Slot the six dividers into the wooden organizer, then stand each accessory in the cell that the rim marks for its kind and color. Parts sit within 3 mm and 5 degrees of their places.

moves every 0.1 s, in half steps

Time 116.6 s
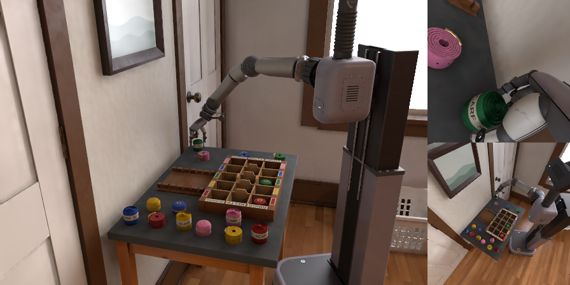C521 R476658665500600500412500452042t513502605i512576606m505536562r491534555e539565645

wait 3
R502498499
Rt500508500i500493500
Rt500511500i500489500
Rt500503500i500499500
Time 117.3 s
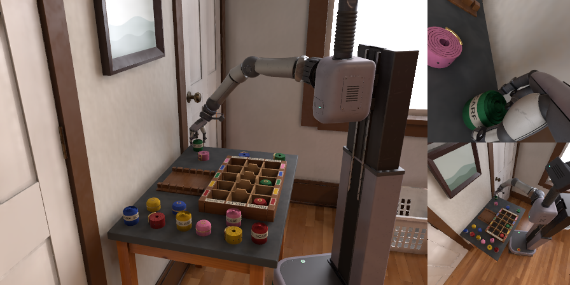C521 R476658665500600500412500452033t513508605i512571606m505536562r491534555e539565645

Rt500504500i500497500r500500499
Rt501510499i501490499m500500498r500500497
Rt501518498i502482498m500500497
hold
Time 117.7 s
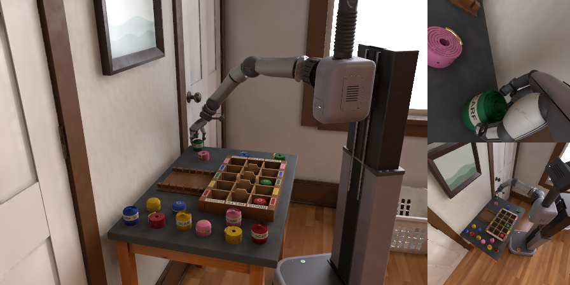C521 R477658666500600500412500452027t513512605i513567606m505536560r491534553e539565645

Rt501518497i502482497m500500497r500500498
R501484497m500500497r500500498
R501464497r500500498
R502432495t501517497i501483497m500500497r500500498e506438506
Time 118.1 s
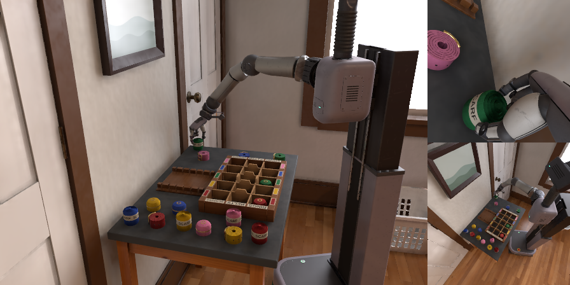C521 R476655665500600500412500452027t513513605i513567606m505537557r491534551e539563645

R504402492500496500500t501515497i501484497r500500498e514412504
R512396468500486500500t501514498i501485498m500500498r500501498
R525416432500466500500i501486498m500500498r500501498
R538446396500448500500t501513498i501487498r500501498
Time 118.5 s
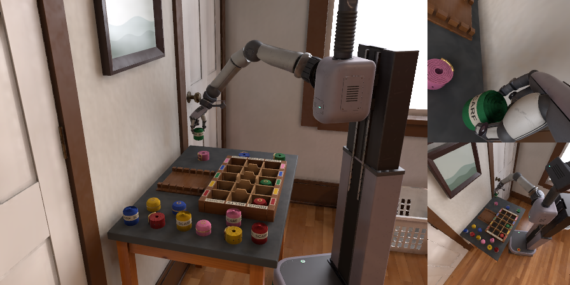C521 R479640659500600500418500443027t513512605i513567605m505537554r491535548e541548645

R547472373500436500500i501488498m500501498
R550488364500432500500t501512498r500501499e498454471
R552494359500430500500i501489499e495464468
R552496357499428498500e491470461
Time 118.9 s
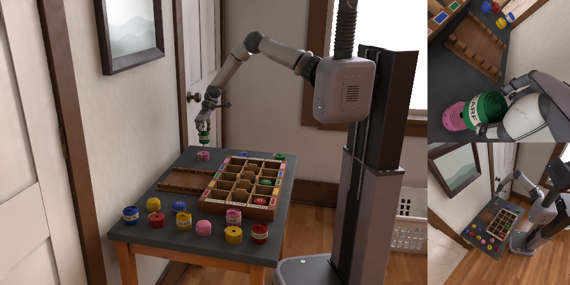C521 R486638637499600500445500416028t513512604i513567605m505538553r491536547e541539640

R552498357499428498500t501514498i501487498e485476452
R551498355499428498500e483478445
R552498357500428500500t501515498i501484498e481482439
R552498357500428500500i501485498e481484433
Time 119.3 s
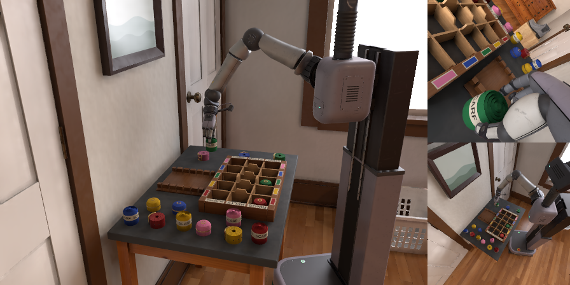C521 R494638614500600501483501401027t513512604i513567605m505538553r491536547e539535631

R552498359500428500500t501514498i501486498e481488426
R552498357499430498500t501513498i501487498
R552498357499430498500t501512498e481494397
R552502359500432500500i501488499e483498391
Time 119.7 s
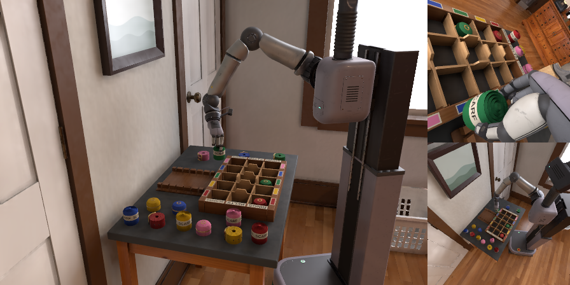C521 R502638591500600501523501403028t513512604i512567605m505538553r491536547e535533618

R551508361500440500500i501489499
R546514376498454501500t501512499
R537520400497472499500i501488499
R526516434498486501500i501487498
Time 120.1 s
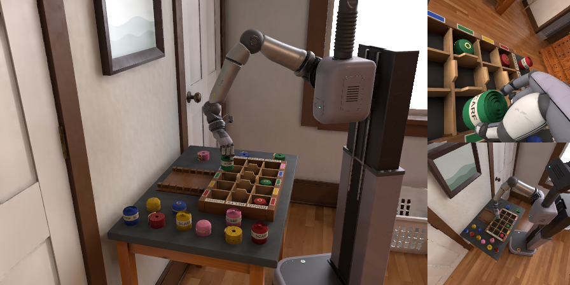C521 R509641572500600500546500411028t513512605i512568605m505538553r491536547e534534602

R515510465500494500500
R507504485
hold
Ri502489499
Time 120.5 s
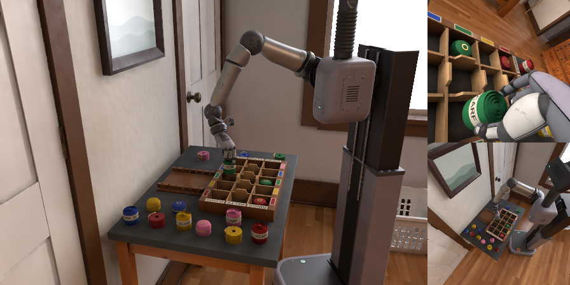C521 R510642569500600500548500412028t513512605i512567605m505538553r491536547e534535599

hold
R500502500
R498518501
R497538499t501514498i501487498
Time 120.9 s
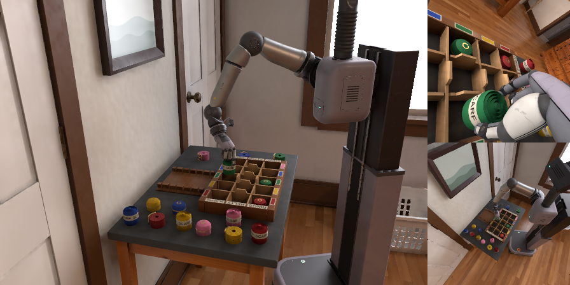C521 R510643569500600500548500412028t513512605i513567605m505538553r491536547e533536599

R497558499t501515498
R499568498e479560505
R500562500
R502546499
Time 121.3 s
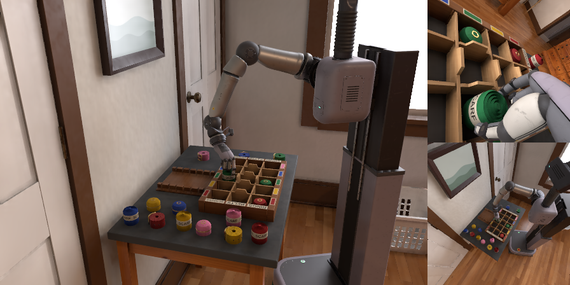C521 R510654569500600500548500412028t513512605i513567605m505538553r491536547e530545600

R502526499
hold
Rt501513498
R502500499
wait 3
R502498499t501510499i500490499
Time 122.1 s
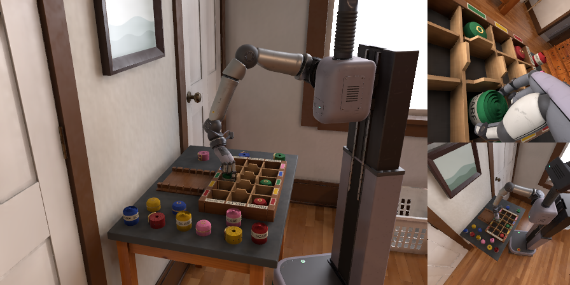C521 R510656569500600500548500412028t513512605i513567605m505538553r491536547e529548600

R502496499t500503500i500497500
R502494499t500499500i500501500
R501490497t500498500i501502500
R501480497t500497500i500503500
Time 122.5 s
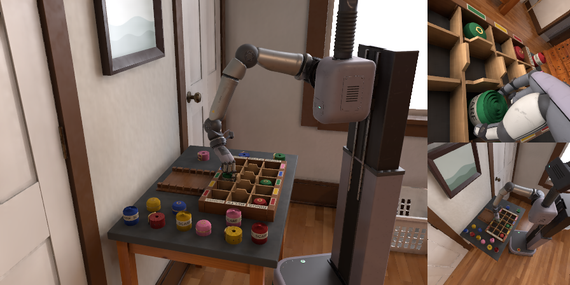C521 R510655569500600500548500412030t513510605i513569605m505538553r491536547e529547600

R501466497t500496500i500504500
R502444499t500495500i500504500m500499504r500499504
R496426501500502500500t500497500i500502500m500498506r500498505
R466432512500512500500m500498506r500498506
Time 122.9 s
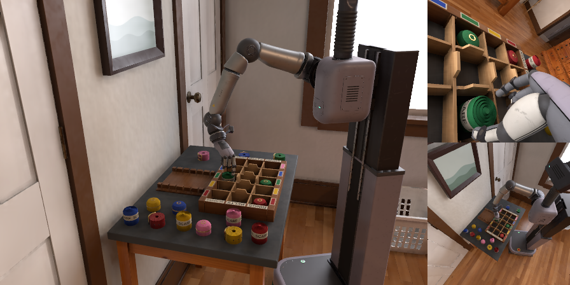C521 R510648569500600500548500412036t513506605i513573605m505536556r491535550e531541599

R436452522500528500500m500500505r500499504e505484520
R415476530500550500500m500501504r500500503e496506531
R413494530500568500500r500500502e494512536
R418502531500580500500e494512536
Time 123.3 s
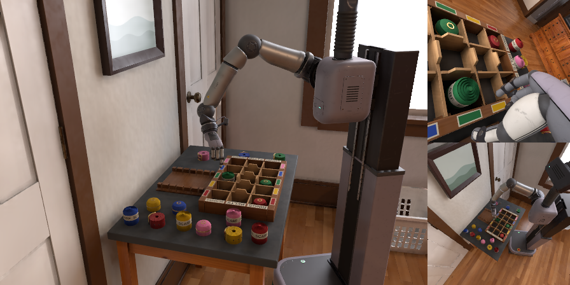C521 R498642573500600500527500404037t513505605i513573605m505536561r491534554e532539603

R421504528500584500500m500500501r500500501e497510533
R421504528500586500500
R421506528501586502500
R421506528501586502500
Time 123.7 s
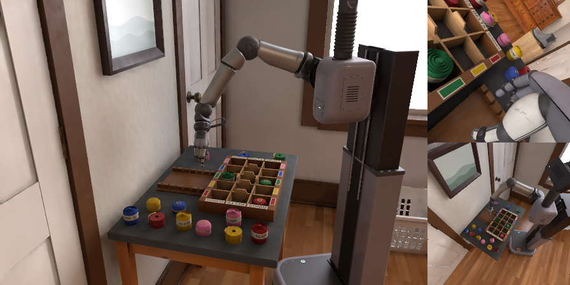C521 R485643578501600500479500402037t513505605i513573605m505536562r491534555e531541608

R421506530501586502500
R423504529498586501500
R423504527499586503500e494516508
R423504527501586502500e494518502
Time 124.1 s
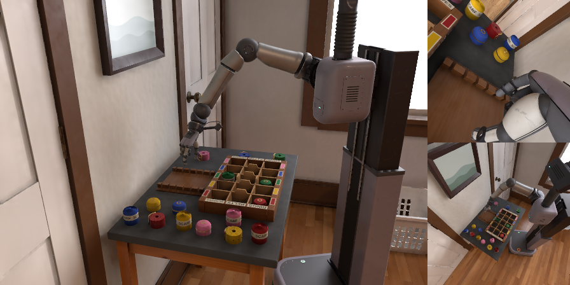C521 R472644582500600500436500424037t513505605i513573605m505536562r491534555e530543609

R424504526500584500500
R436504522500572500500
R448502516501556502500
R469500509501534502500
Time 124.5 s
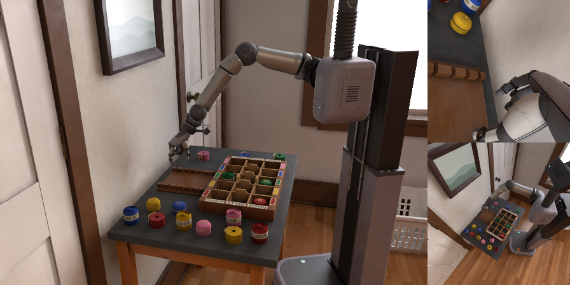C521 R460646586500600500410500457037t513505605i513573605m505536562r491534555e529546606

hold
hold
hold
hold
hold
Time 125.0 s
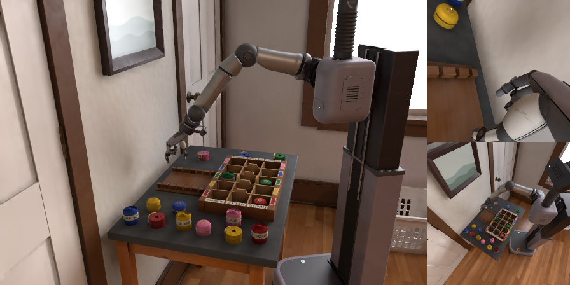C521 R458646587500600500407500464037t513505605i513573605m505536562r491534555e529547604

hold
hold
R504498501
hold
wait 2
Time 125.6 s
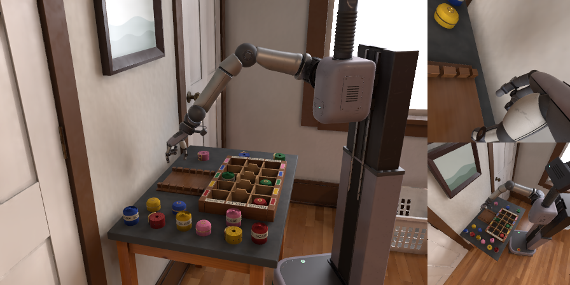C521 R459646587500600500407500464037t513505605i513573605m505536562r491534555e529547605

hold
B501503500
B504509500
B508519500
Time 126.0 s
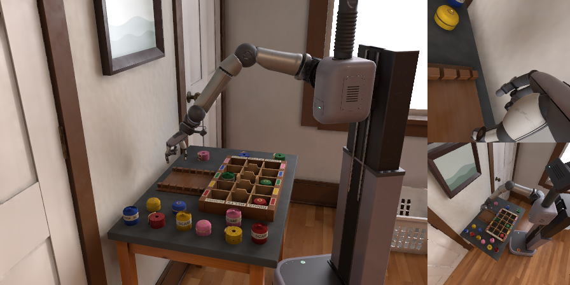C521 R458645585500600499407499464037t513505605i513573605m505536562r491534555e529547604

R500498494 B512530499
B516540499
B520548499
B522554500
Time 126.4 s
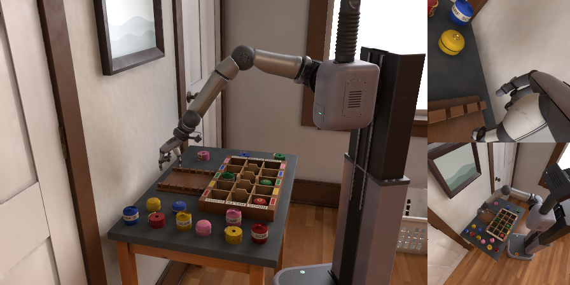C521 R453645566500600500407500464037t513505605i513573605m505536562r491534555e525547587

B524558499
B525561499
B526562499
B525561500
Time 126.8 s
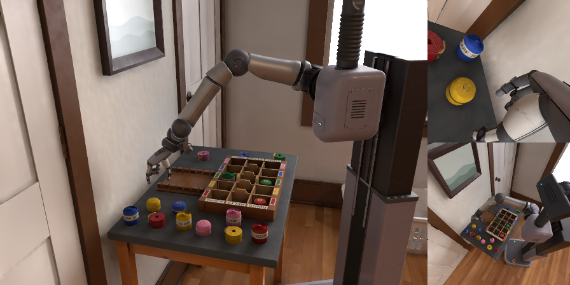C521 R446645539500600500407500464037t513505605i513573605m505536562r491534555e518547560

B524559499
B523554499
B520548499
B517541500
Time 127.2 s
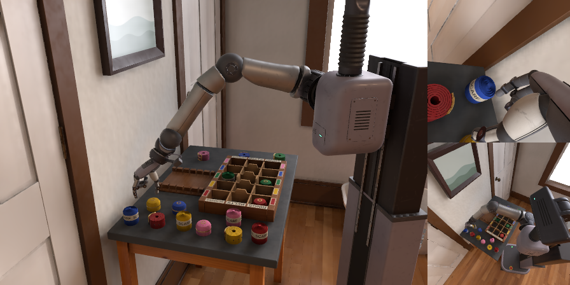C521 R440646516500600500407500464037t513505605i513573605m505536562r491534555e511547536

B513532500
B509522500
B505512500
hold
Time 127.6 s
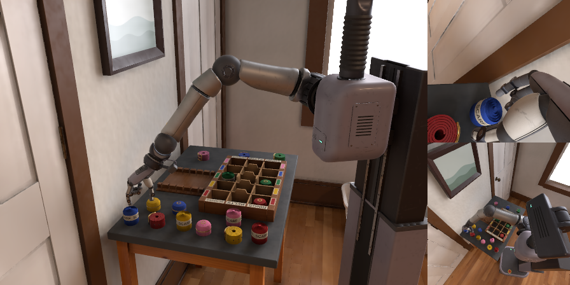C521 R437645507500600500407500464037t513505605i513573605m505536562r491534555e508547525

hold
hold
hold
hold
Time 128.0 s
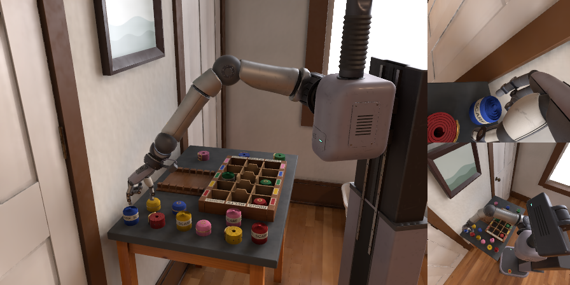C521 R438646508500600500407500464037t513505605i513573605m505536562r491534555e508547525

R480500505500492500500
R462500511500486500500
R448500514500480500500
R446500510502478499500
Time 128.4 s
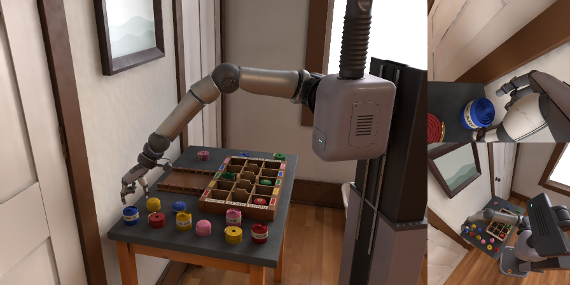C521 R431646509500600499410500457037t513505605i513573605m505536562r491534555e507552520

R464500506
R482500502
hold
hold
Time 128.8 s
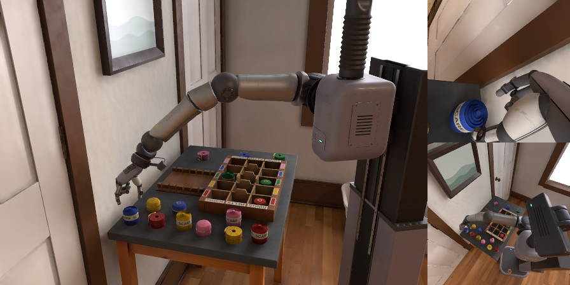C521 R428646510500600500412500453037t513505605i513573605m505536562r491534555e507558518

hold
hold
R502510499t500497500i500504500
R502526499
R502544499t500497500
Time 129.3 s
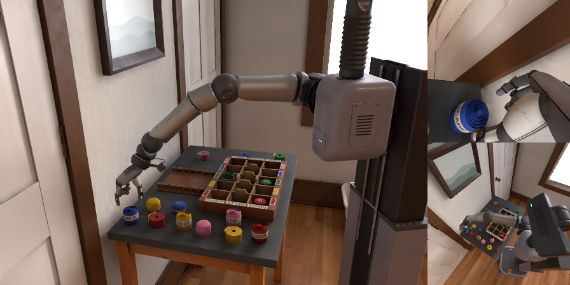C521 R428648510500600500412500453040t513504605i513576605m505536562r491534555e507560518

R502554499
R500550500
R502540499
R502524499
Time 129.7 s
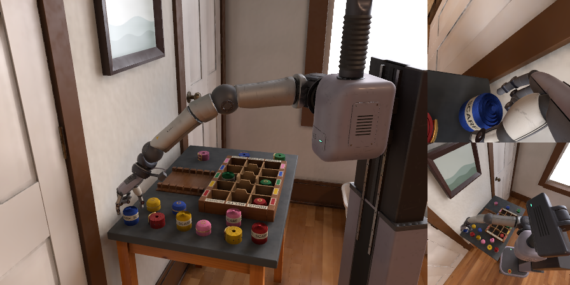C521 R428656510500600500412500453042t513502605i513577605m505536562r491534555e507568519

hold
hold
hold
hold
Rt500507500i500492500
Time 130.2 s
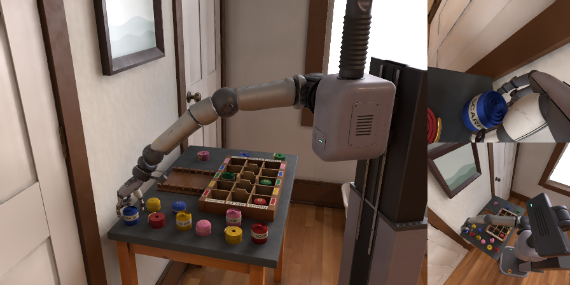C521 R428658510500600500412500453042t513502605i513577605m505536562r491534555e507570519

Rt500511500i500489500
Rt500504500i500498500
Rt500504500i500496500m500500499
Rt500510499i500489499m500500498r500500498
Rt501517497i501482497m500500497
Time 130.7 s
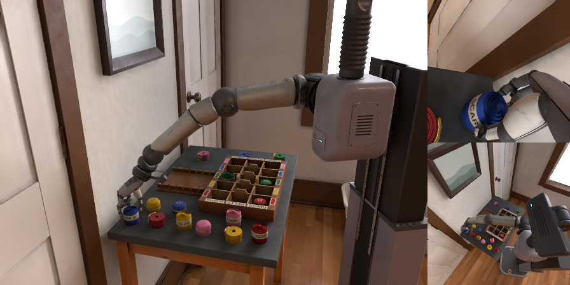C521 R428658510500600500412500453029t513510605i513568606m505536561r491534555e507570519

Rm500500497r500500497
Rt501518497i502482497m500500497
R502486499m500500497r500500498
R502464499i502483497r500500498
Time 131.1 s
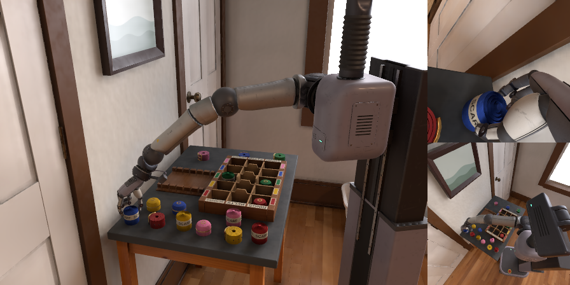C521 R428657510500600500412500453027t512511604i513566605m505536557r491534552e507570519

R504432501t501516498i501485498m500500497r500500498
R508400504t501514498i501486498r500500498e504400499
R527396522t501513498i501488498m500500498r500500498
R558416550t501512499m500501498r500501498
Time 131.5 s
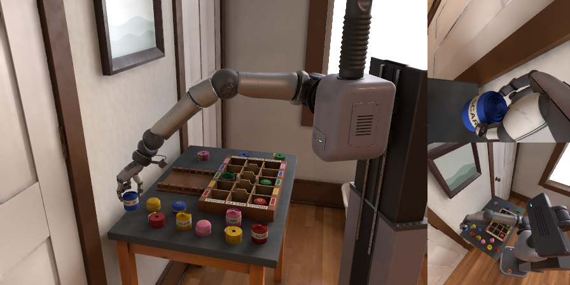C521 R429643512500600500412500453028t512511604i513566605m505537555r492534549e507556519

R588448575t501511499i501489499r500501498
R607472588
R615488593m500501499r500501499e544424637
R620496594t501512498r500501499e555446650
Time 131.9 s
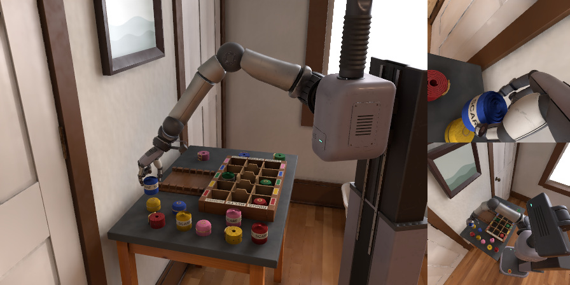C521 R445638527499600500412500453028t513511605i513566606m505538553r491535548e512539535

R620498594e566462653
R620498594e577474641
R620500594500498500500e582480626
R620500594e583484604
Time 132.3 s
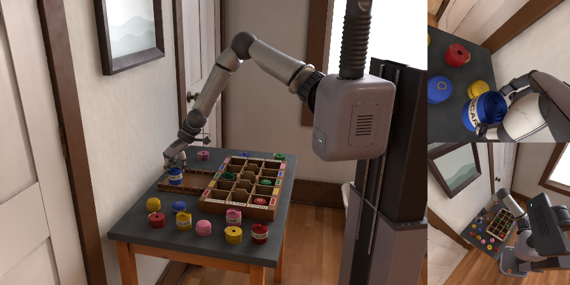C521 R464638543499600500412499453028t513512604i513567606m505538553r491536547e524533559

R617502593e583482586
R617502593e578480566
R617500593e571478547
R618500595e562474531
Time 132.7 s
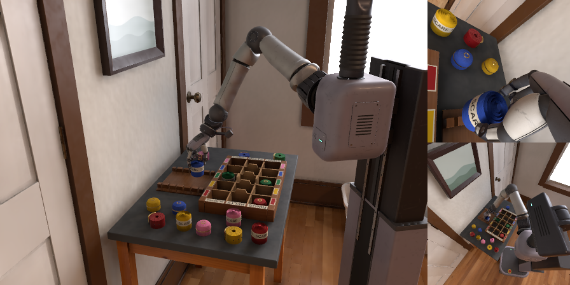C521 R483638559499600500412499452028t513512604i513567606m505538553r491536547e537530572

R616500595e552476520
R616500597t500511499e540478511
R615502598e519484500
R614508596
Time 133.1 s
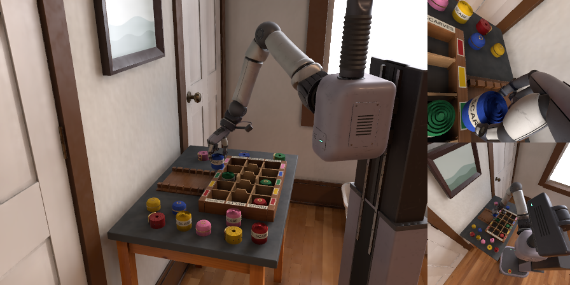C521 R502638575499600500412499452029t512511604i513567606m505538553r491536547e545526575

R602512585
R581518569
R556518546
hold
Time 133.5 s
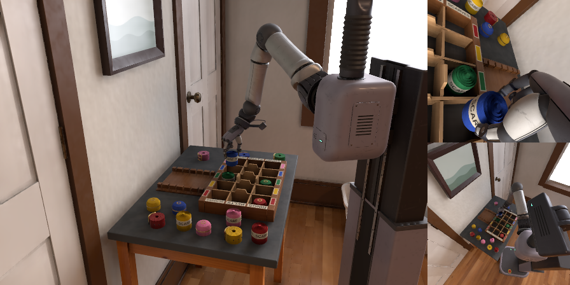C521 R515641586499600500412499452029t512511604i513567606m505538553r491536547e546528577

hold
hold
hold
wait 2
R497498499
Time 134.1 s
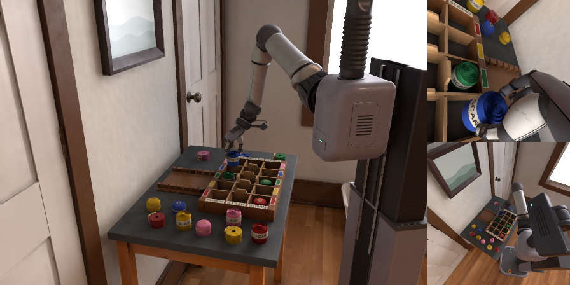C521 R515642587499600500412499452029t512511604i513567606m505538553r491536547e546529577

hold
R497498499
hold
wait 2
R501518497500498500500
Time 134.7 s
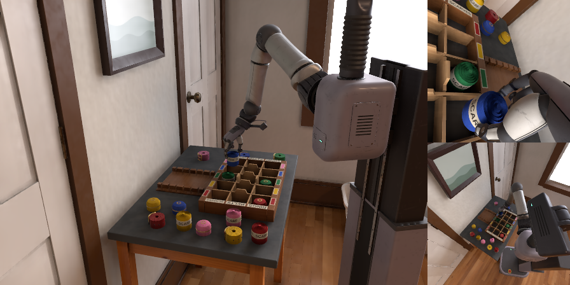C521 R515642587499600500412500452029t512511604i513567606m505538553r491536547e546529577

R502538495
R502560495
R501568496e514560540
R501560497
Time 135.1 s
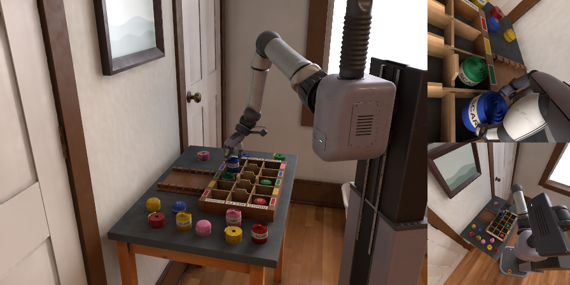C521 R515650586499600500413499451029t512511604i513567606m505538553r491536547e547536582

R501546497
R501526497
hold
hold
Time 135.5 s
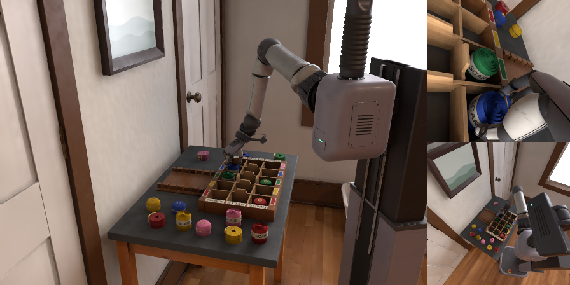C521 R515656586499600500413499452029t512511604i513567606m505538553r491536547e548541585

hold
hold
Rt502511499i501488498
Rt501506500i500494500
R499496498t499500500i500501500
